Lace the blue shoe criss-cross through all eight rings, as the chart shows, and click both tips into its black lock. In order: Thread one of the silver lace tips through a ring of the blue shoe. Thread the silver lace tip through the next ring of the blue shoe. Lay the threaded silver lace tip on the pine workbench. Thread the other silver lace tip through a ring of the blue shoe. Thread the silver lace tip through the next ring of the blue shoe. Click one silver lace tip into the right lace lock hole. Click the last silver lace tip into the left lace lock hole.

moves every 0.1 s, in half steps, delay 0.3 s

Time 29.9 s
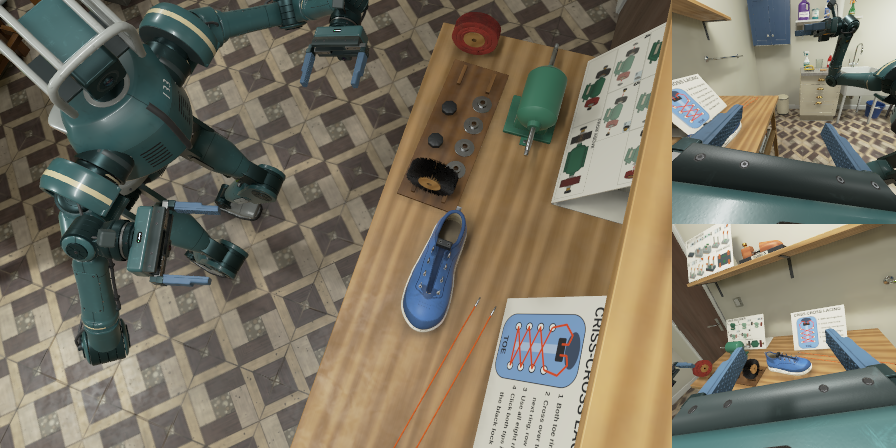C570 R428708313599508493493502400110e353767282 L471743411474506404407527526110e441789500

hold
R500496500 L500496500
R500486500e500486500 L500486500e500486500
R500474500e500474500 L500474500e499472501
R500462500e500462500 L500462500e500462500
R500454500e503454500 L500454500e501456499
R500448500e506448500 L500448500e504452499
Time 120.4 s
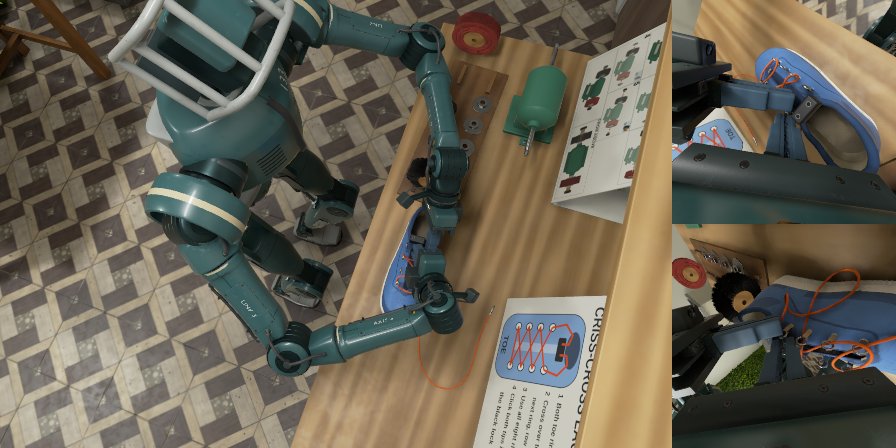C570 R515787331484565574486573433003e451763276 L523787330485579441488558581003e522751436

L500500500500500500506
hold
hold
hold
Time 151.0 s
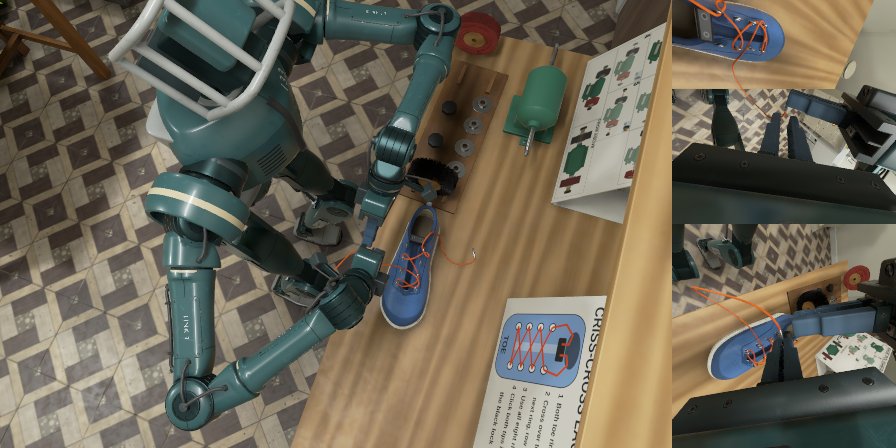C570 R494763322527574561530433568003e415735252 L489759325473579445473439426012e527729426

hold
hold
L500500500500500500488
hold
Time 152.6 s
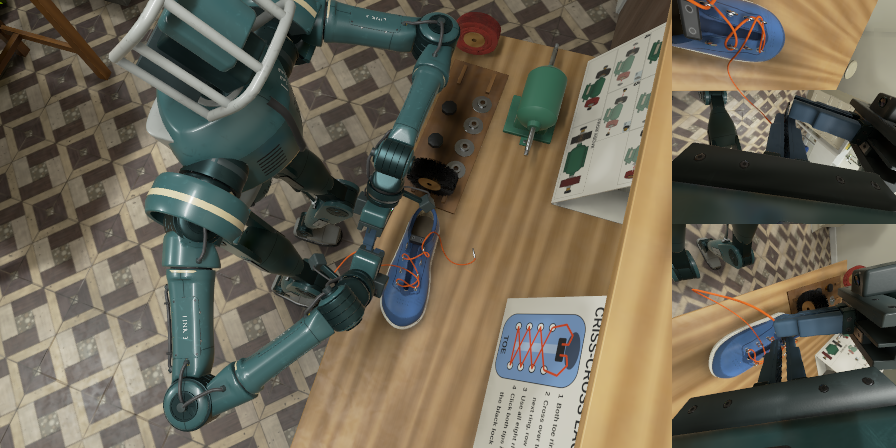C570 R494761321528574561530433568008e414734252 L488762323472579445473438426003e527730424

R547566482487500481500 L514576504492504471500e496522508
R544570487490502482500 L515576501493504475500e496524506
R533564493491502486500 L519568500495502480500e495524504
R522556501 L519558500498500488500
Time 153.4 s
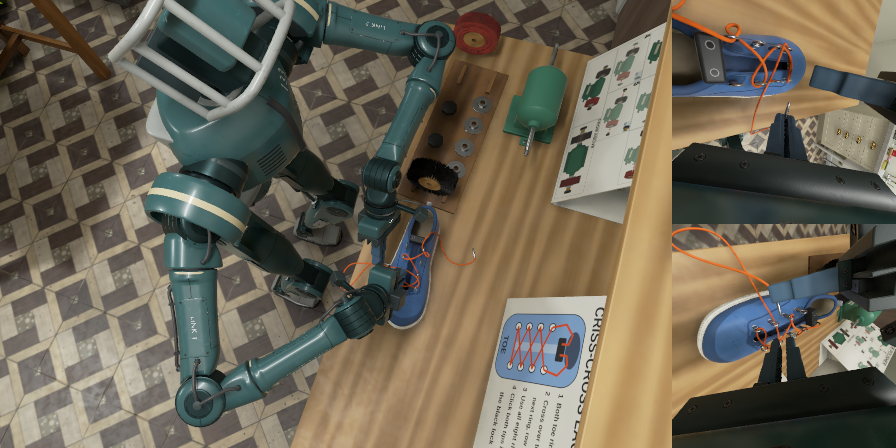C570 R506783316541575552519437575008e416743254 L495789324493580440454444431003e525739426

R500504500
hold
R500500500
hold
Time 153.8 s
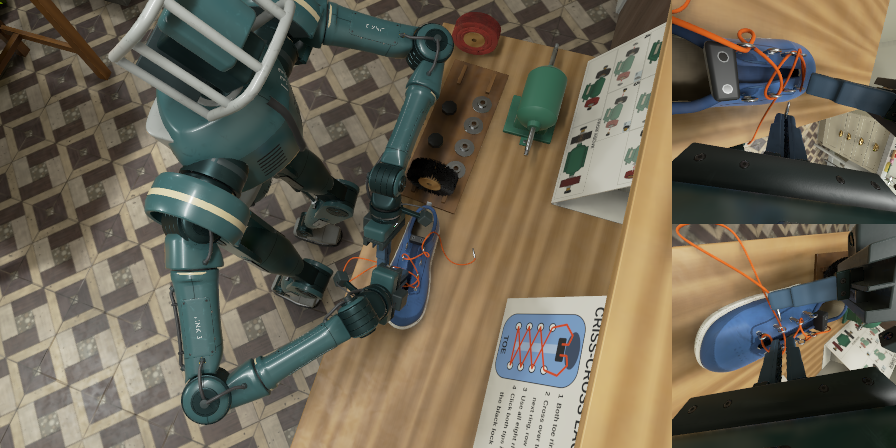C570 R507787317541575552519437575008e417744255 L497792324493580440454444431003e525741427

R500500500499500498500
R503502501496504495500 L504500499499502496500
R504506505495506491500 L508502497497506492500
R505510509495510487500 L510504499494508489500
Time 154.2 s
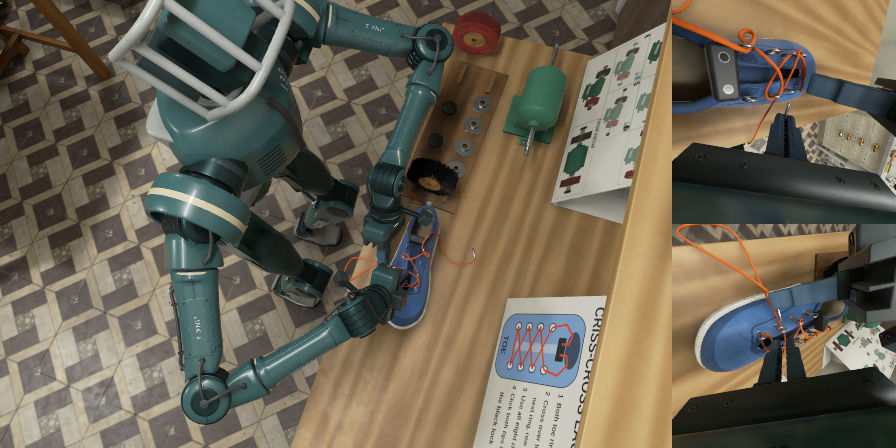C570 R507787317541575552519437576008e417744255 L497792324493580440454444431003e525741427

R505510509495510485500 L514504497494508489500
R507510508497506491500 L513500495495506493500
R507510508 L514496493
R506506504 L512496492
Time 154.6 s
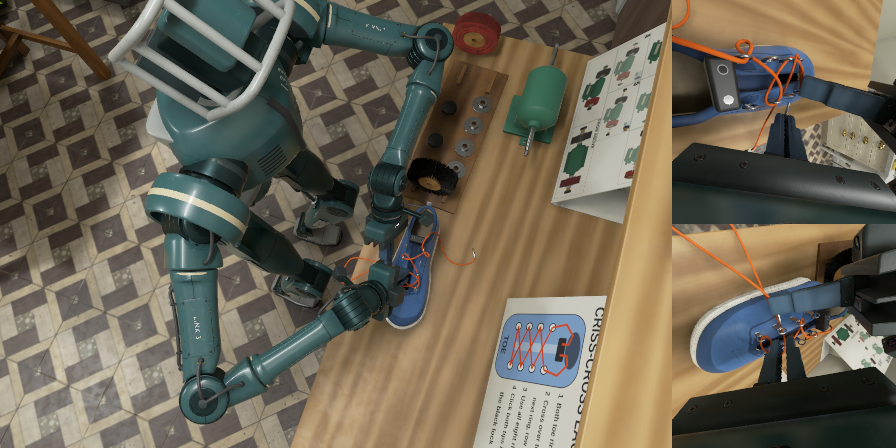C570 R508789318551573546518439577008e415745255 L499793323495578438447445435003e525741428

R503504501 L512494492
L511496494
L508498497
L504498499
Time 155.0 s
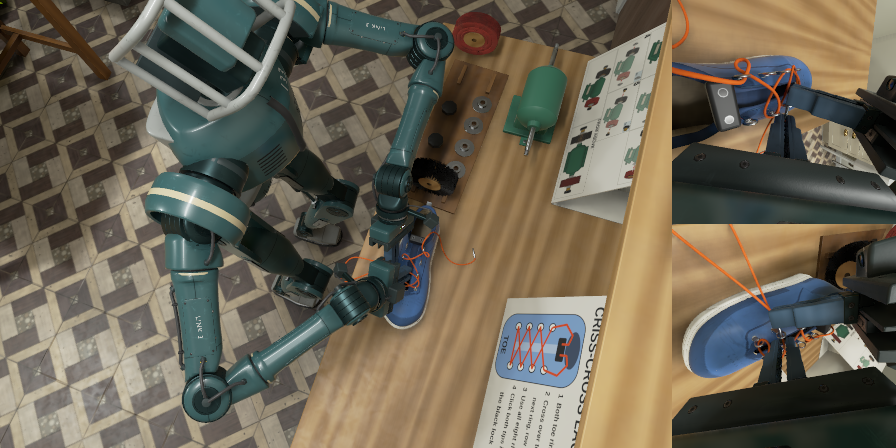C570 R509790319552572545518439577008e416747255 L502792322496578437446445436003e525740428

hold
hold
R500500500500500500492
hold
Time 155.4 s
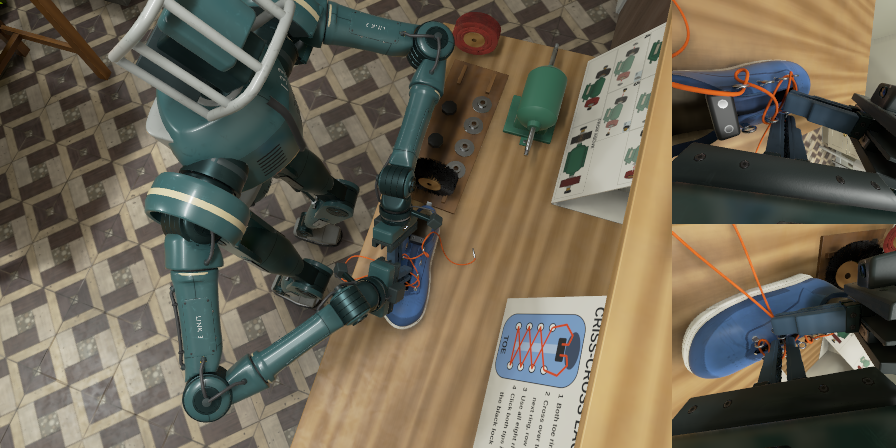C570 R509790319552572545518439577008e416747255 L503791321495578437446445436003e525740427

hold
hold
L500500500500500500510
L500500500500500500506
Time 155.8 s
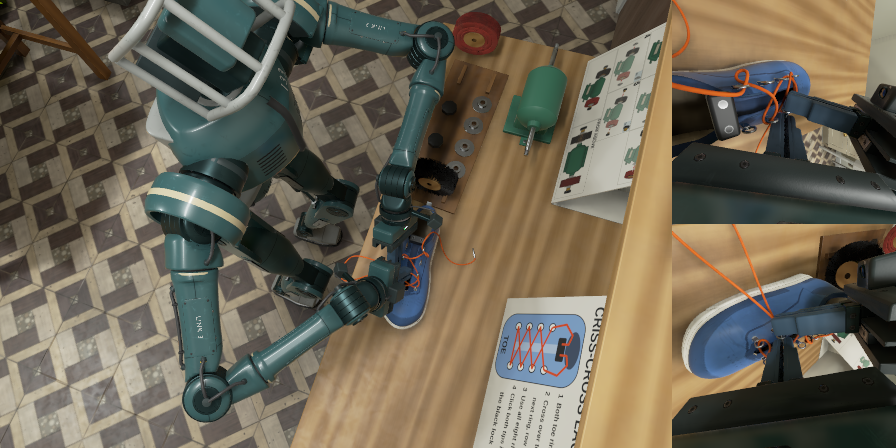C570 R509790319552572545518439577002e416747255 L503792321495578437446445436003e525740427

hold
hold
L501500502
L500494506
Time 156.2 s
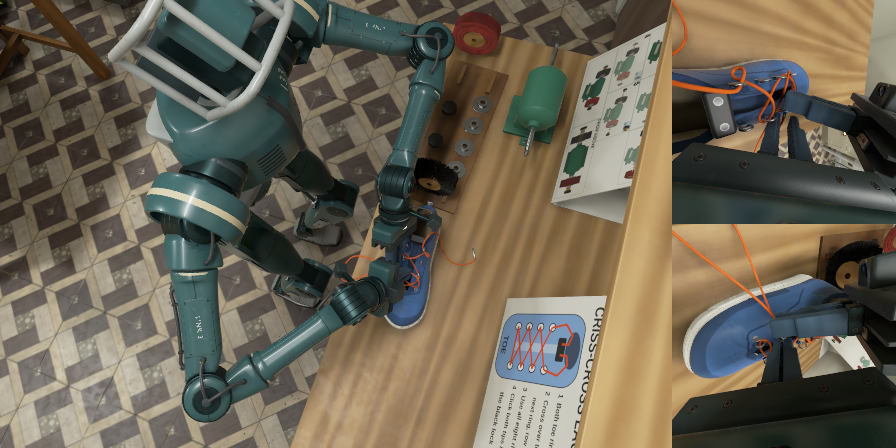C570 R509791319552572545518439577002e416747255 L503791321495578437446445436008e525740427

L498488513
L497476522e507482521
L495472529e508476523
L496482520
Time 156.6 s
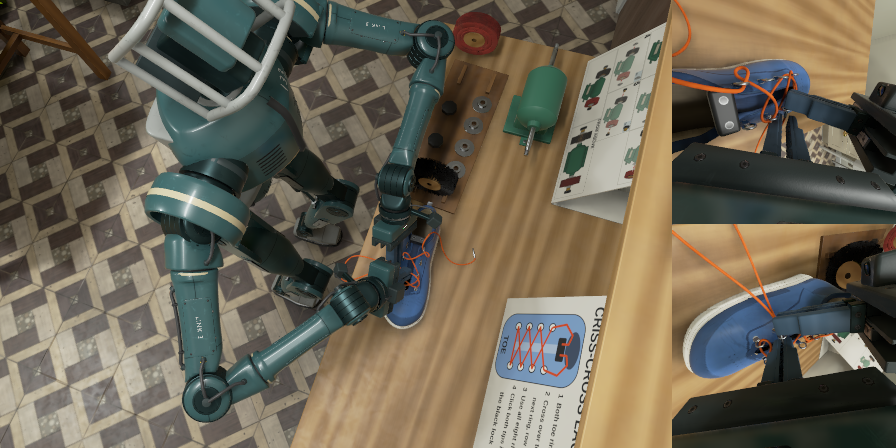C570 R509791319552572545518439577002e416747255 L503790323496578437446445436008e525739429

L498494507
hold
hold
R506498498496500495500 L501496502
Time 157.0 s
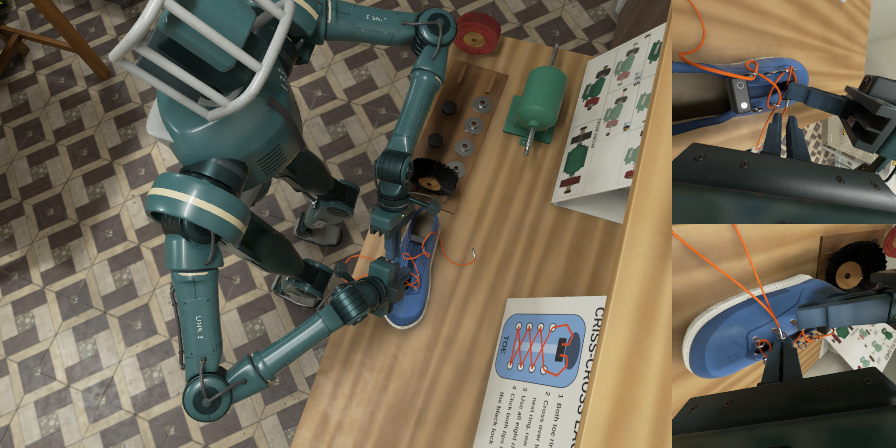C570 R509790319552572545518439577002e416747255 L502786327496578437446445436008e527736432

R509498497495500491500 L501490508
R513494494492502484500 L501482515
R514488491490506476500 L501478516
R512484492490508478500 L502478518
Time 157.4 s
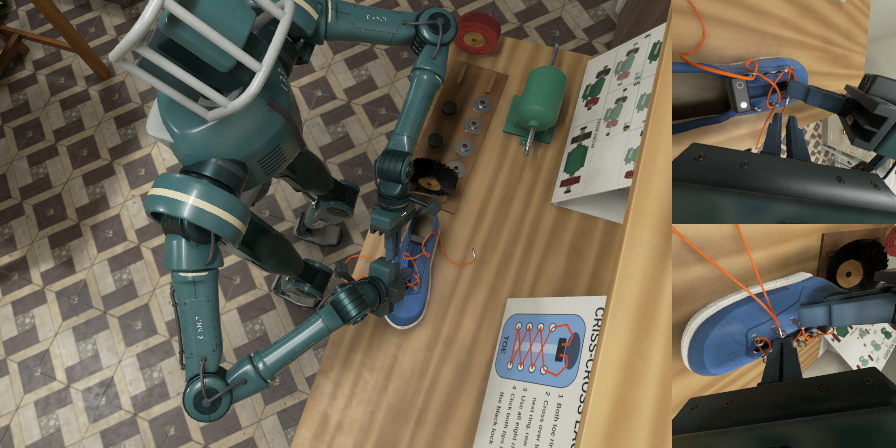C570 R510790319555571544516440578002e416747255 L502785327495578437446445436008e527735433

R512482492494508483500 L502478518
R519478487498510488500 L505478521501506496500
R524470485504514492500 L509478526501512491500
R531448498520520502500e522498501 L514478533502520487500
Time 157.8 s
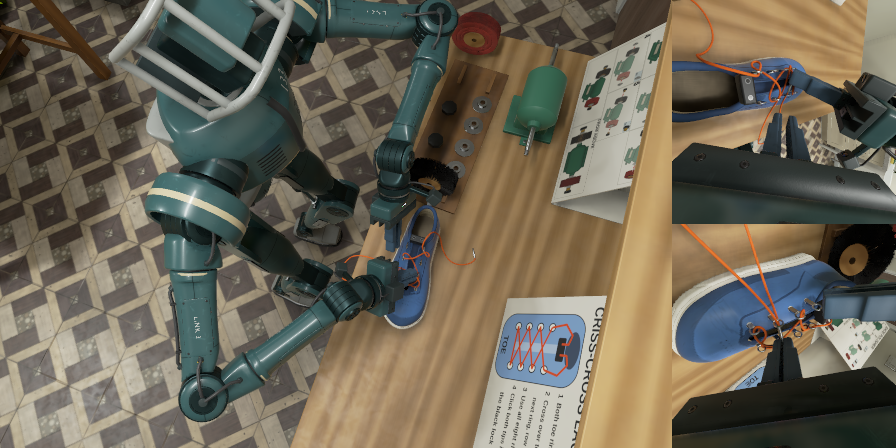C570 R513787317567565536511443581002e413748256 L502780331496578437446445436008e527733437

R536424513536528511500 L515476537502528482500
R538414518542532517500 L516476539502530480500
R537414521544530516500 L518476540502530480500
R537412521544530516500 L520476540501532478500
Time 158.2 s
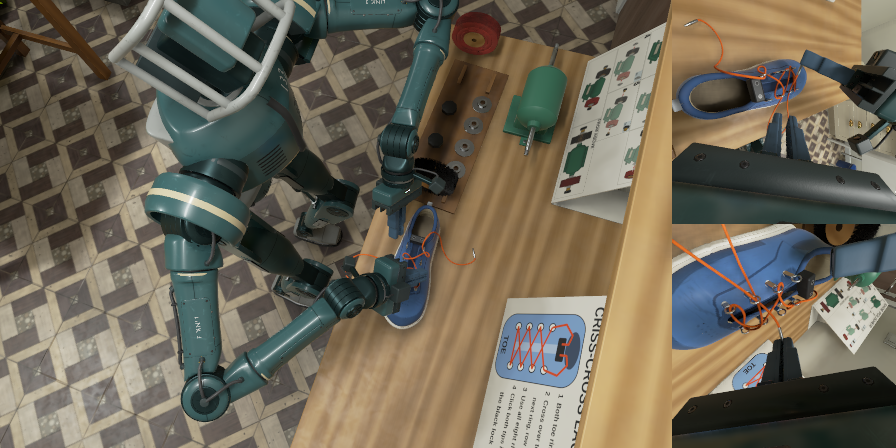C570 R520776316572560534524433570002e418748256 L505775338494579439432452445008e528727444

R537412521544532516500 L520476540501532478500
R539412520544532516500 L520478540502532480500
R538412518546532516500 L518478540502532480500
R536412519544532516500 L518476540501530478500
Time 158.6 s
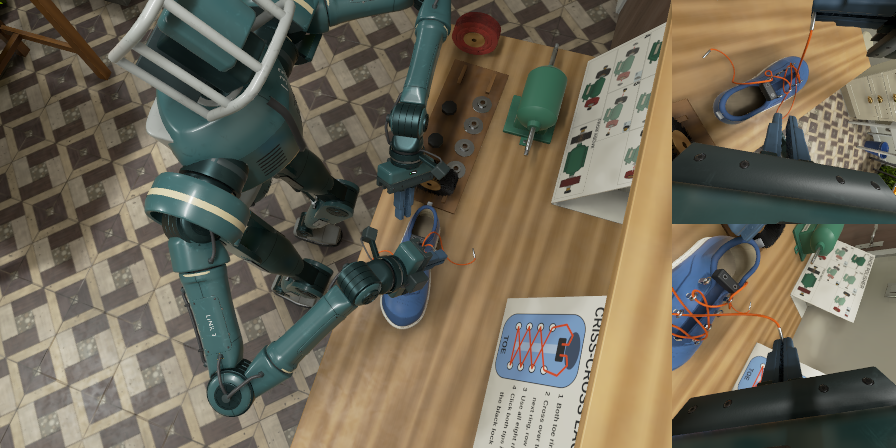C570 R528757321573558536547419537002e431750259 L509770347493580440414465463008e527721453

R537414521544532516500 L520476540501530478500
R533422520546532516500 L520478540502532480500
R526436521548534517500 L519478538502532480500
R521446518548536517500 L523478534501530478500
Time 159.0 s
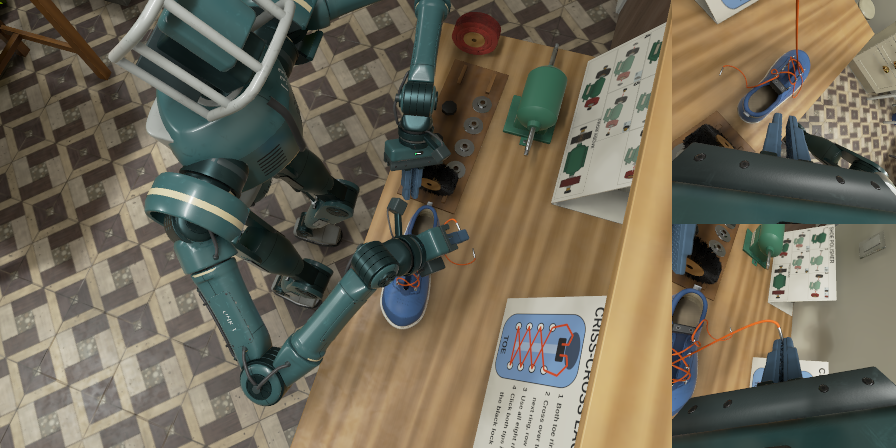C570 R536737325574556537561421496002e447748264 L513765356493582443403480484008e524718462

R517454519549536519500 L525480529501532478500
R515458518551536518500 L526482521497540473500
R515458518551538518500 L528486514495550468500e493492515
R515458518552538520500 L526488508491560463500e495500510
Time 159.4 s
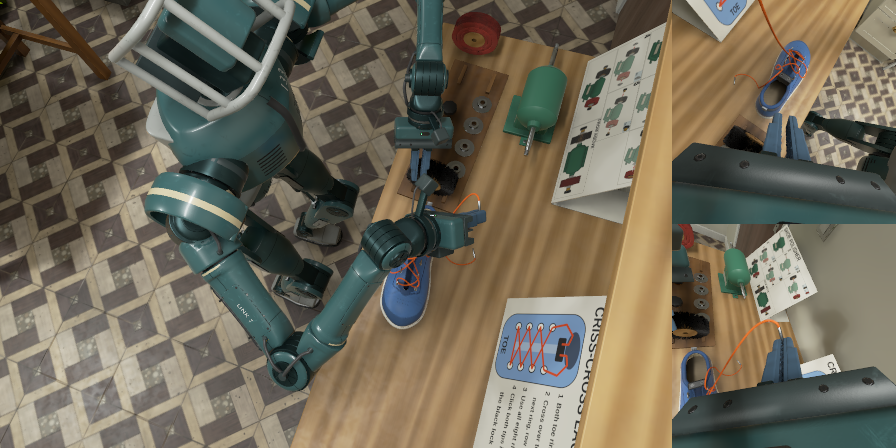C570 R541725330577552537564439453002e458746270 L518760364492583445400496508008e521716469

R515458520552536520500 L527488503489566457500e496506508
R515460520551536518500 L527492499489568455500
R512470517548536521500 L530494496489570455500
R504512511540528530500 L527492493487570456500
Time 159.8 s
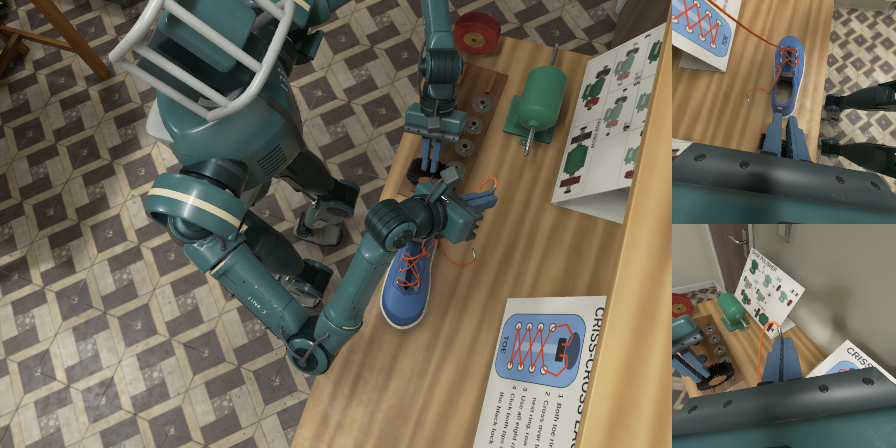C570 R545716334579550535552474419002e467744277 L524757366492582443415524548008e520716471

R494560506533516539500 L526492491487570456500
R486590503531510546500 L525494487489570455500
R484600501528508550500 L524494483489568455500
R481600500527506548500 L524492477489560462500
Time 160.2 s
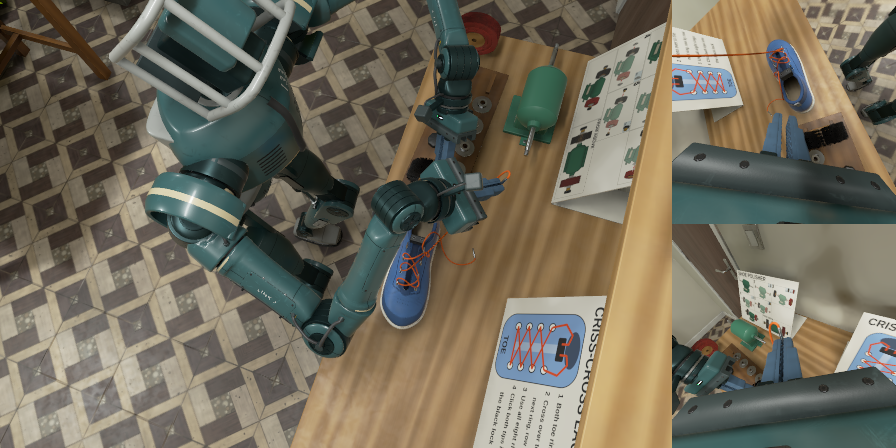C570 R545718337574557535535511407002e471745283 L530755364489580440462552577008e521719470

R479596495527506548500e481544511 L524488466491548469500
R473588482527508548500 L518484441496528482500
R465578472527506548500 L513480417497508492505
R458566458525506548500e466520476 L507478404499500498500e522480412
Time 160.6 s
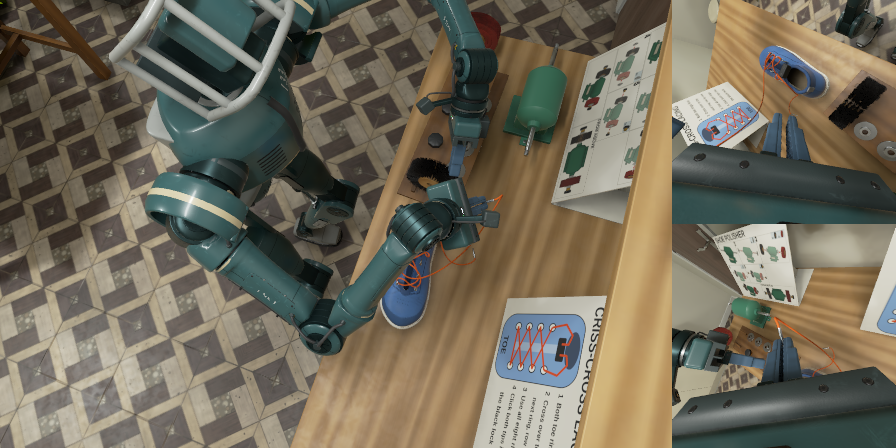C570 R541739336553572545520541411002e468754285 L535753359485579440514562577008e524721463

R453554449525506548500e461506461 L504480403
R454548446524506545500e456496454 L501490411
R460544452521506537500e460498463 L498504420
R476534474512504521500 L495524438
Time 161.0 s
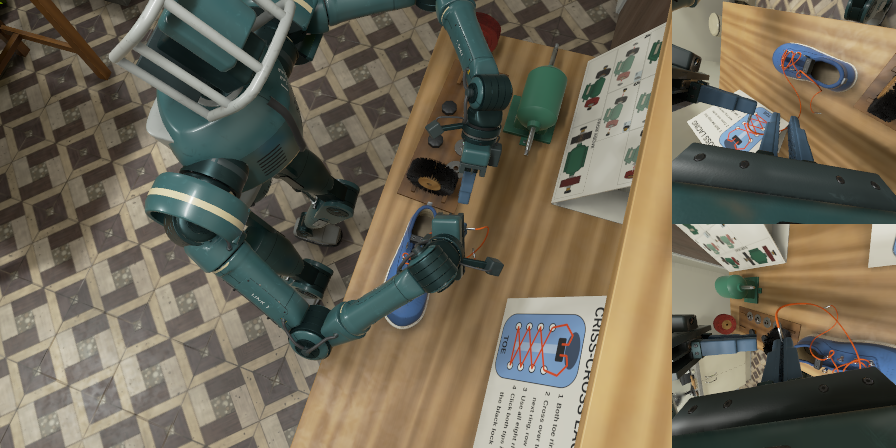C570 R532754328528577558496561421002e460759280 L537749340484579440519562576013e528718444

R494524494505500507500 L494538453499500498503
R501518504 L493536468
R501514504500500500500 L495528479500500500495
L497516491
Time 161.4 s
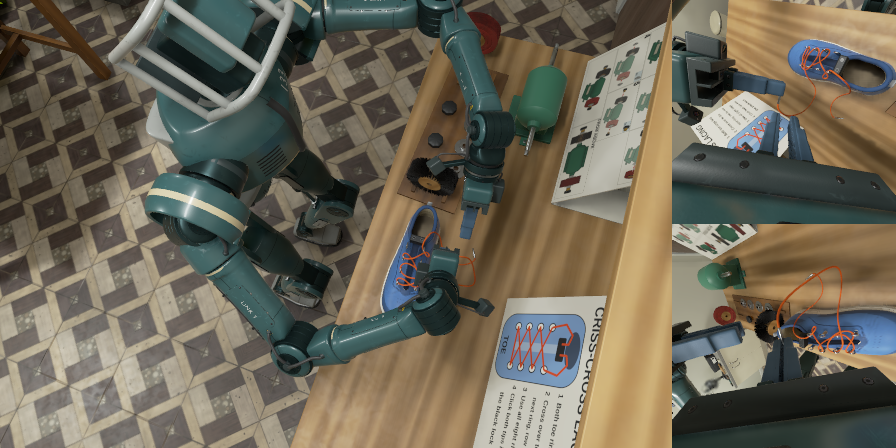C570 R527762322516574565482567428002e454760276 L536753325485579440520562576016e528719431

R501502502 L499506498
hold
hold
hold
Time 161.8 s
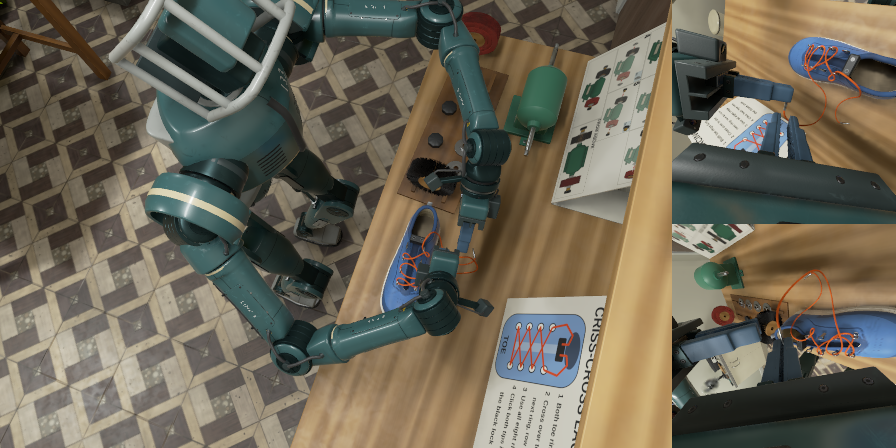C570 R527764322516574566482567428002e454760276 L536757322485579440520562576011e528721428

hold
hold
hold
hold
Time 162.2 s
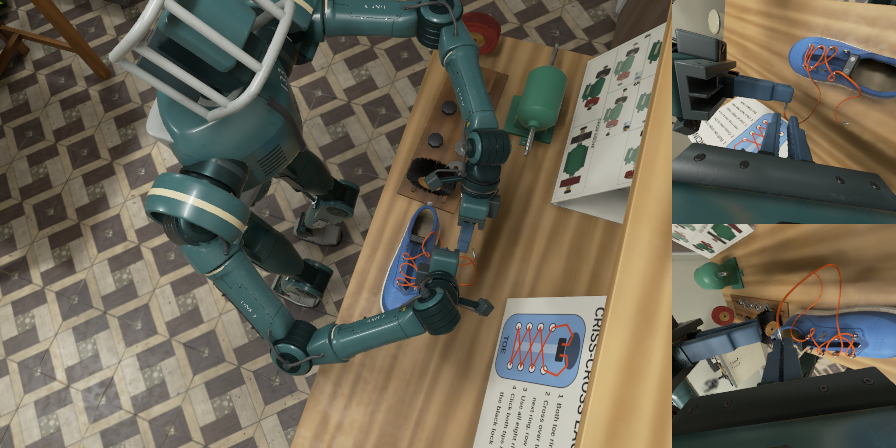C570 R527764322516574565482567428002e454760276 L536757322485579440520562576011e528721428

hold
hold
hold
hold
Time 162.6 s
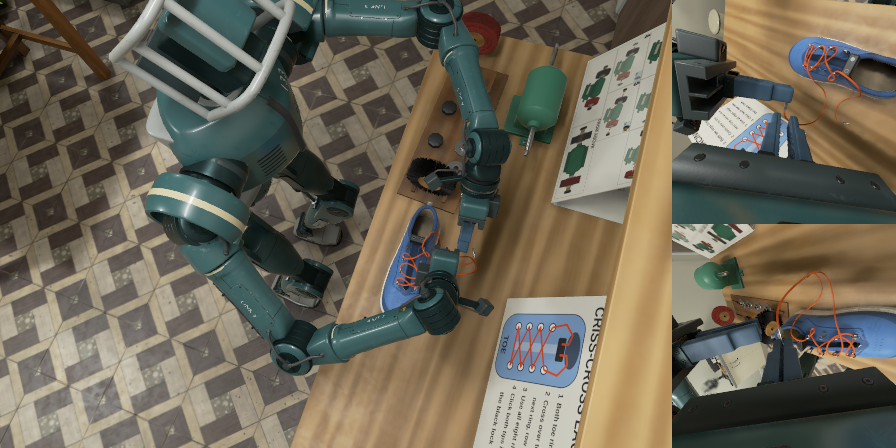C570 R527764322516574565482567428002e454760276 L536757322485579440520562576011e528721428

hold
hold
hold
hold
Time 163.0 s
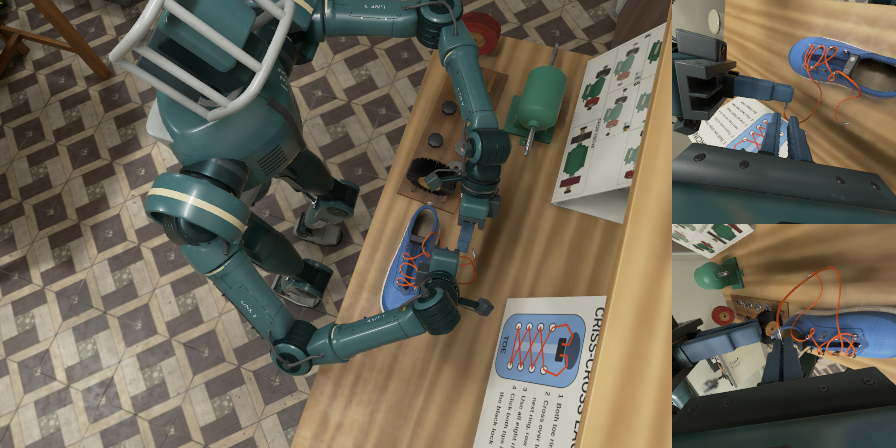C570 R527764322516574565483567428002e454760276 L536757322485579440520562576011e528721428

hold
hold
hold
hold
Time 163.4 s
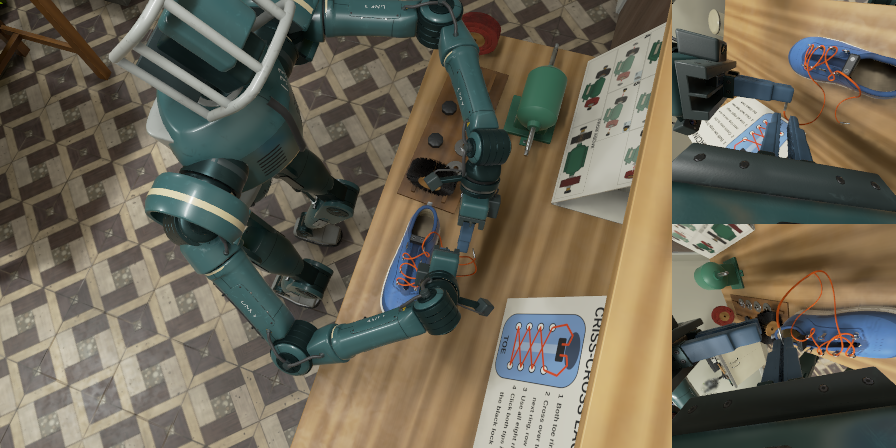C570 R527764322516574565483567428002e454760276 L536757322485579440520562576011e528721428

hold
L496512489499498498500
L491526480
L491526480
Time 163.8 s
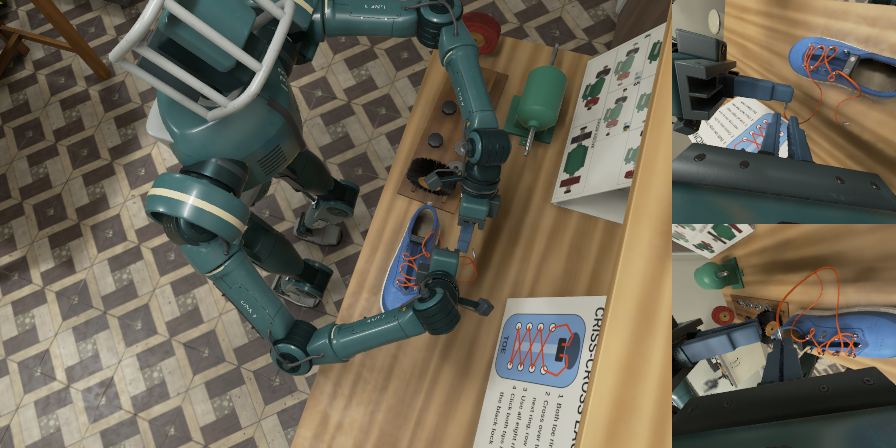C570 R527764322516574565482567428002e454760276 L536757322485579440520562576011e528721428

L495518487
hold
hold
L500500500497500499489
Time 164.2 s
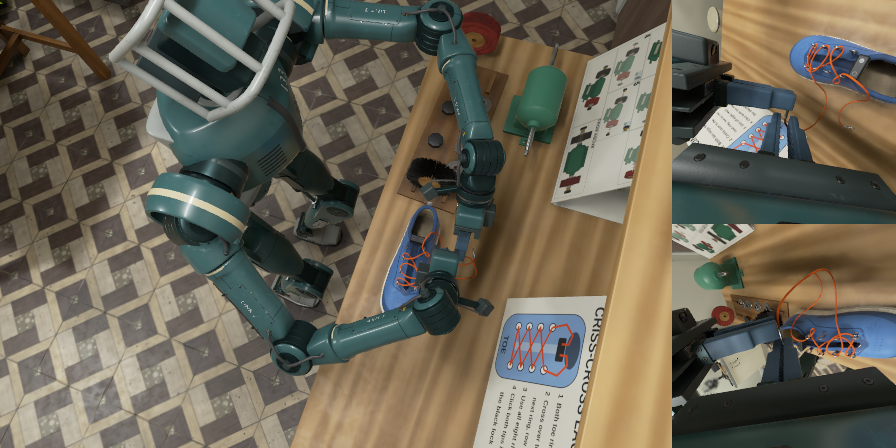C570 R527764322516574565482567428002e454760276 L534762319486579440519562576011e528723425

hold
L500500500500500500500
hold
R500500500500500500510
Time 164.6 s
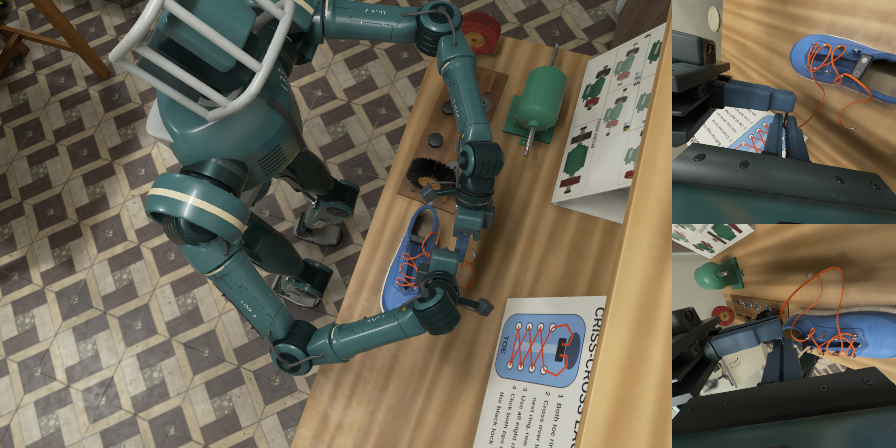C570 R527764322516574565482567428002e454760276 L534762319486578439520562576004e528723426

R500500500500500500507
hold
hold
R499500498
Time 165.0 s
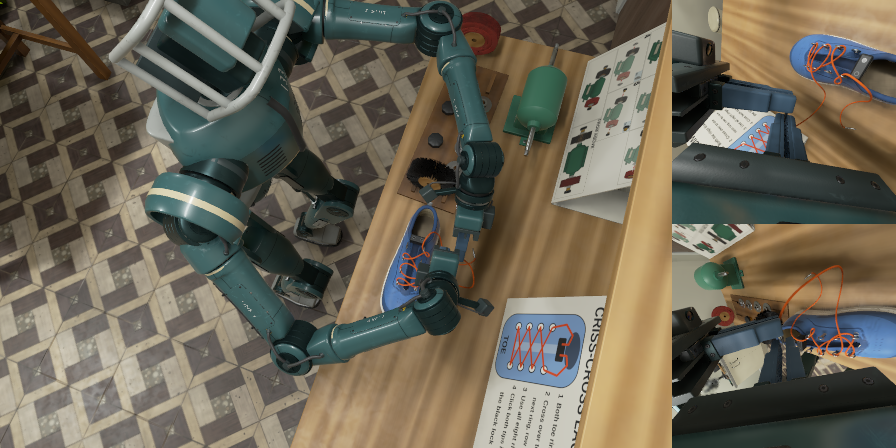C570 R527764322516574565482567428011e454760276 L534762319486578439520562576003e528723425

R497492492
R493486486 L500504500501500502500
R482496485501502508500e490488482 L494522500503502508500
R470514487501502516500e479488476 L489542498507504514500
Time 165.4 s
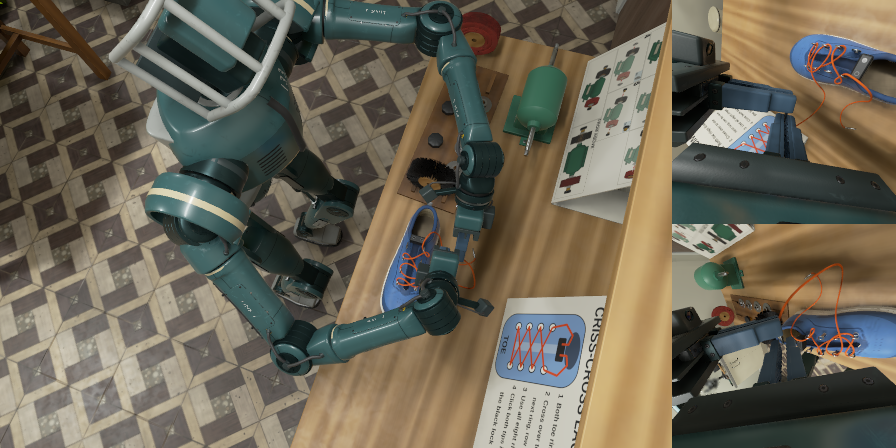C570 R527763322516574565482567428008e454760276 L534762319486578439520562576003e528723425

R458536496502502525500e473500482 L484560497510504522500
R452554502504502528500 L482570498510506524500
R458560506504502524500 L481568500509506520500
R469556509502502518500 L480558505507502514500
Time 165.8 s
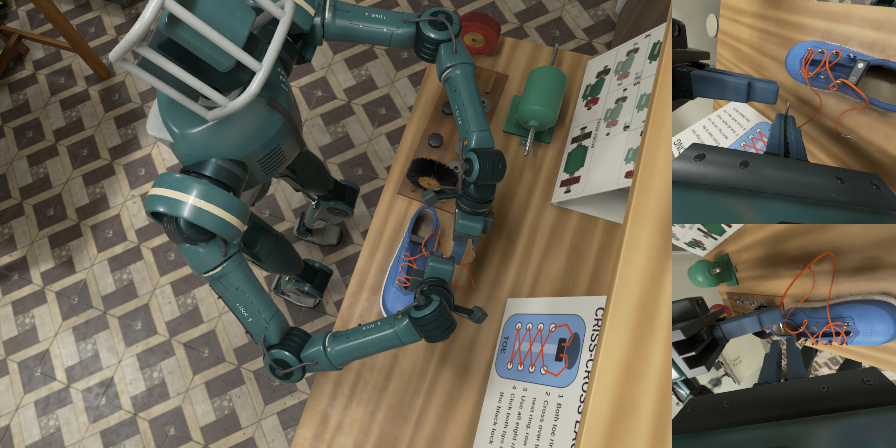C570 R520766319509575566474566429008e450759272 L532770318476579443515560578003e527728422

R482550508501502510500 L482550508505500507500
R493546509 L484544510
R499538509 L488534508
R501526508 L490522508
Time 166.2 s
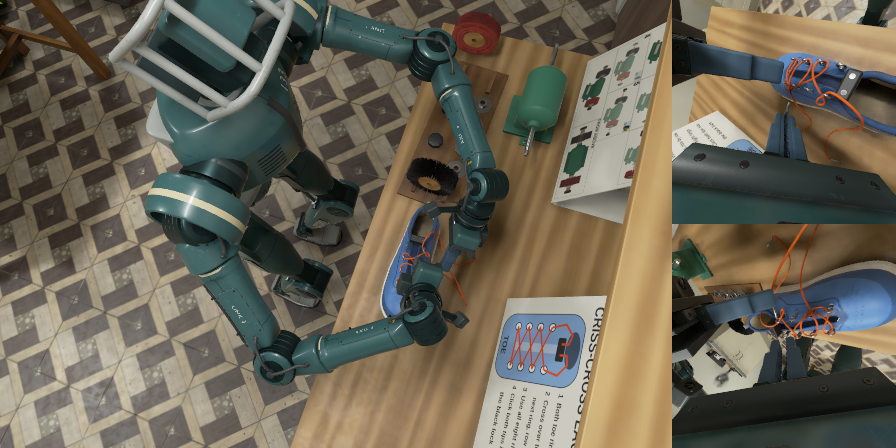C570 R513778321499574567464563431008e444763272 L528783319466579448510558581003e525736419

R499514504 L495512504
R500504500
L500500500
hold
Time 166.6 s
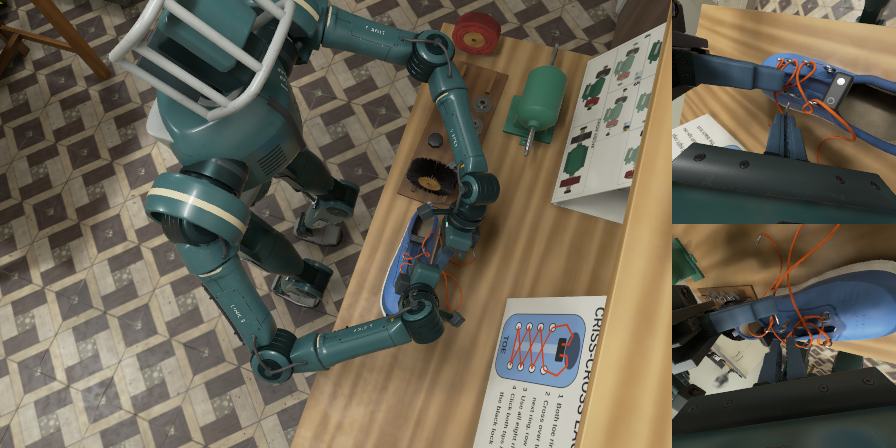C570 R513784322499574568464563431008e442765273 L526789320466579448510558581003e525739421

hold
R500500500
hold
hold
R501502502504494505500 L498502501506498504500
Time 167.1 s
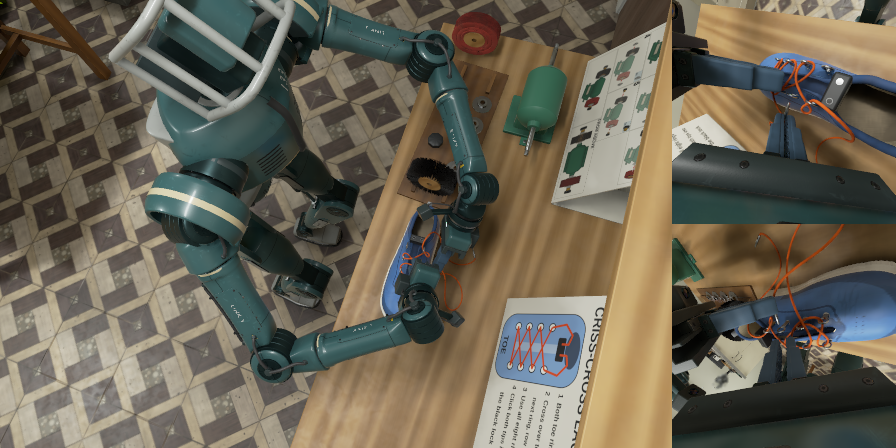C570 R513784322499574568464563431008e443765273 L526789320466579448510558581003e525739421

R501504504508490510500 L497504503511494507500
R502508506512484515500 L496504506516490509500
R501508508517480517500 L494504508519486512500
R501508510513484514500e529490511 L492502507514490510500
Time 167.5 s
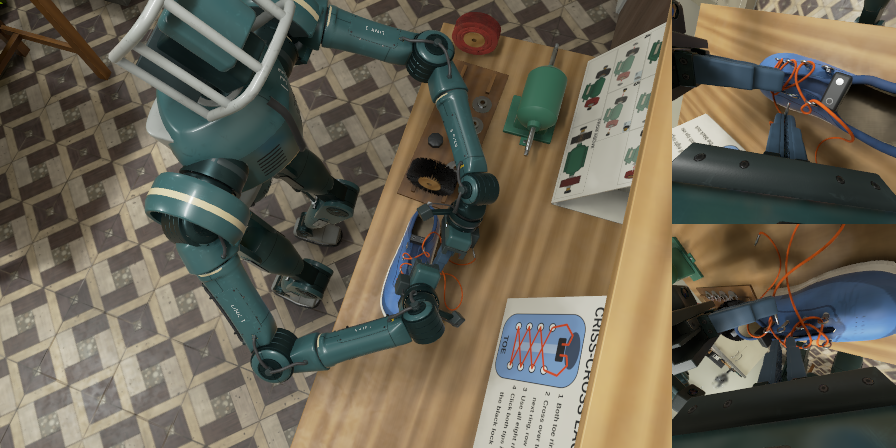C570 R513785322496572569464563431008e445765274 L526789320465579450508555583003e524738419

R500510511507490508500e515488501 L487500505506494506500
R499508509e505492496 L484496503
R498506507e498494494 L484494503
L488496502
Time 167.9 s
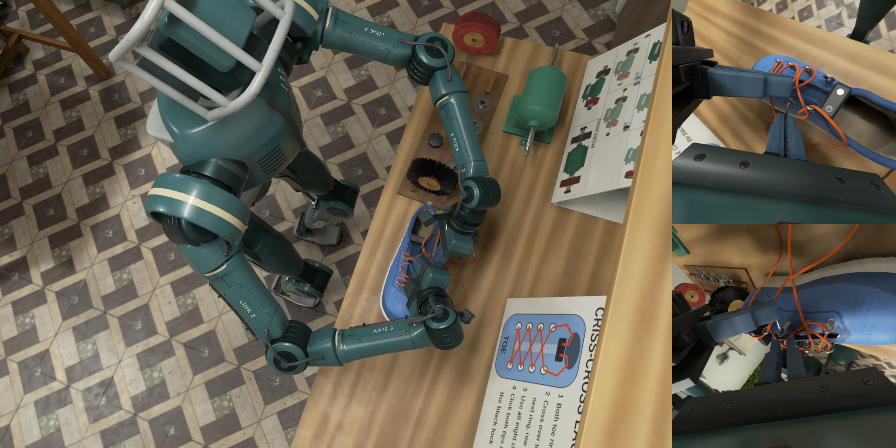C570 R513787324479564574465566433008e451763277 L524790322463582456498546589003e524737418

L492496501
hold
hold
R499502503501500502492 L500500500
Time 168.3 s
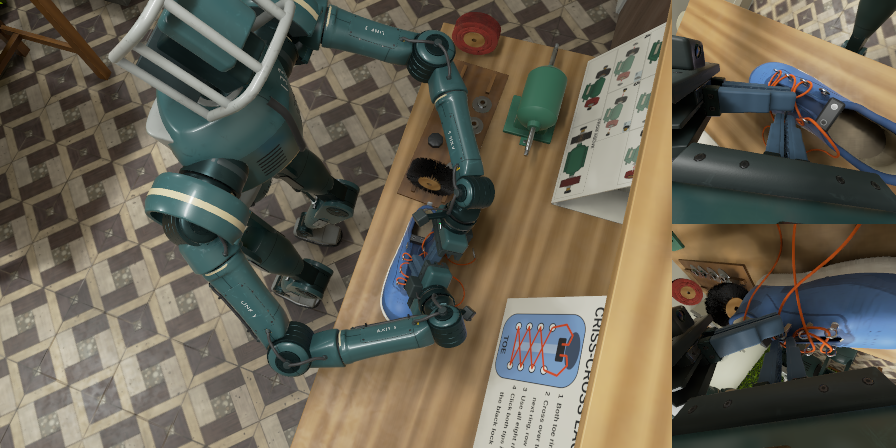C570 R513787325479564574466566433008e451762276 L521789322463582456497546589003e525736419

hold
hold
hold
L500500500500500500510
